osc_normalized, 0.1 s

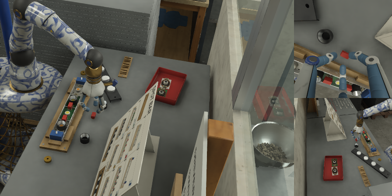R 437 -227 52, 1 0 -100, -7 -100 0, 35, tips 0 -25 146, 22 12 146, -22 13 146. Base. Camera 653 -1353 1110, 0 76 -65, 99 8 10

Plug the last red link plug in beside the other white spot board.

[-0.004, -0.003, -0.004, 0.000, 0.000, 0.000, 0.51, 0.000, 0.000, 0.000, 0.000, 0.000, 0.000, 0.000, 0.000, 0.000, 0.000, 0.000, 0.000]
